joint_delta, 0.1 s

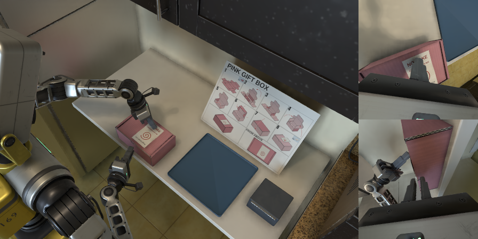R joints 0 38 -62 121 113 39 -2, 361 -35 878, 88 45 -12, -10 -5 -99, 12. L joints 61 17 -67 83 66 -74 27, 502 -26 896, 14 -41 -90, -53 -80 28, 0. Torso joints 432. Base. Camera 42 -587 1904, 44 40 -80, 67 -75 0

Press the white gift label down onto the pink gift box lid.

R507490506452465473550500 L498499498495499502498502 B500500500
